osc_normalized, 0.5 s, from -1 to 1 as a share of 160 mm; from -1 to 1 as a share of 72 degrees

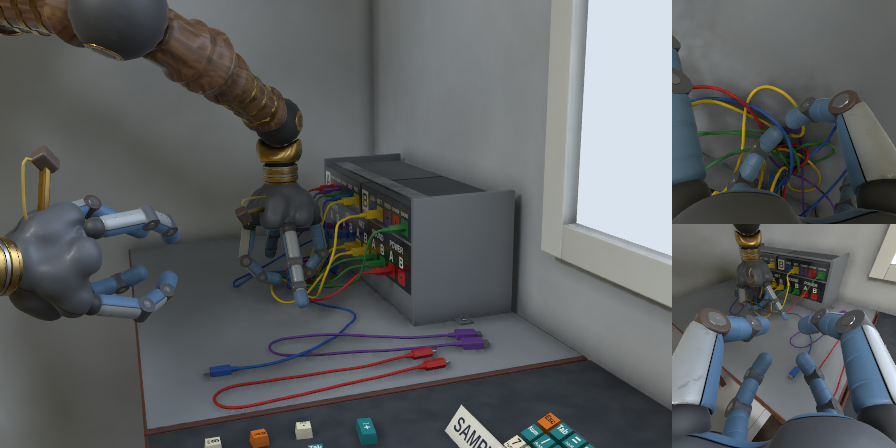R 457 -17 980, 54 82 -18, 52 -49 -69, 55, tips 0 -37 179, 37 0 178, 0 37 179, -37 0 179. L 572 351 823, 0 0 -100, -95 -30 0, 12, tips 0 15 163, 142 0 161, 0 -16 163, -146 0 157. Base. Camera 727 -830 1209, -5 97 -23, 100 5 -3

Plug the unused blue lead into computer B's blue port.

[0.000, 0.000, 0.000, 0.000, 0.000, 0.000, 0.44, 0.000, 0.000, 0.000, 0.000, 0.000, 0.000, 0.000, 0.000, 0.000, 0.000, 0.000, 0.000, -0.017, -0.007, 0.004, 0.000, 0.000, 0.000, 1.00, 0.000, -0.057, 0.001, 0.000, 0.000, 0.000, 0.000, 0.056, 0.003, 0.000, 0.000, 0.000, 0.000, 0.000, 0.000]
